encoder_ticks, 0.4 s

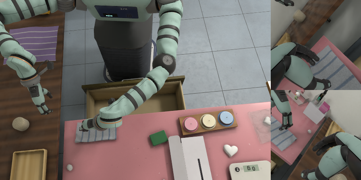R joints 103 82 -67 107 103 -75 68, 612 -220 568, -2 11 -99, 98 17 0, 46, tips 13 10 105, 18 68 105, 4 68 105. L joints 103 24 -61 48 123 -77 -19, 674 -55 471, 1 -1 -100, -18 98 -1, 45, tips 13 -10 104, 18 -68 105, 3 -68 105. Torso joints 99. Base. Camera 850 174 1364, -37 -7 -93, -9 100 -4
3218,2977,1283,3269,3217,1196,2819,46,13,10,105,18,68,105,4,68,105,3219,2324,1359,2589,3443,1170,1833,45,13,-10,104,18,-68,105,3,-68,105,99,0,0,2048

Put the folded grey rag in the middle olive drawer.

3218,2977,1283,3269,3217,1196,2819,46,13,10,105,18,68,105,4,68,105,3199,2295,1370,2535,3440,1172,1773,45,13,-10,104,18,-68,105,3,-68,105,99,0,0,2048
